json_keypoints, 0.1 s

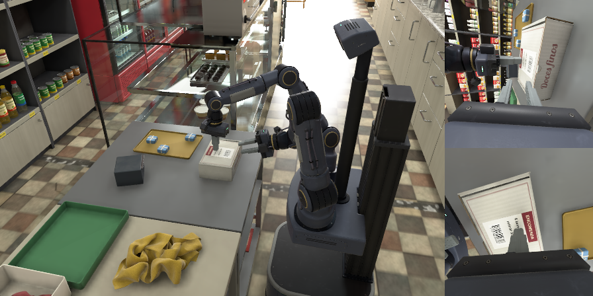R 508 -18 795, 0 0 -100, 99 -14 0, 0. L 383 5 827, 95 7 -30, -30 0 -96, 28. Base. Camera 89 1260 1661, 24 -80 -54, -96 -27 -3
{"right": {"points": [508.1, -18.0, 915.0, 498.5, -16.9, 794.9, 518.3, -19.7, 795.0]}, "left": {"points": [269.0, -3.5, 862.2, 376.2, 4.7, 803.8, 390.4, 4.8, 849.7]}, "base": [0.0, 0.0, 0.000]}

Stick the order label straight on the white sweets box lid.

{"right": {"points": [489.0, -18.5, 908.3, 479.0, -17.6, 788.3, 498.9, -20.4, 788.4]}, "left": {"points": [252.4, 29.6, 882.4, 356.2, 38.7, 813.4, 377.0, 39.0, 880.1]}}
